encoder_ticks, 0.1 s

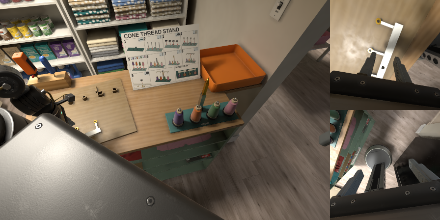R joints 142 36 -106 134 -71 41 -171, 361 -222 1269, 0 0 -100, 0 -100 0, 110. L joints 99 113 -119 130 -68 -14 -104, 200 537 947, 12 -6 -99, -47 -89 0, 42. Torso joints 838. Base. Head 29 54. Camera 113 36 1524, 51 29 -81, 49 -87 0
3667,2458,839,3576,1245,2509,106,110,3176,3336,694,3524,1272,1888,861,42,838,0,0,2048,2381,2665

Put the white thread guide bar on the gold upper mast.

3666,2457,838,3574,1244,2508,104,110,3169,3418,678,3496,1289,1893,699,42,838,0,0,2048,2381,2665
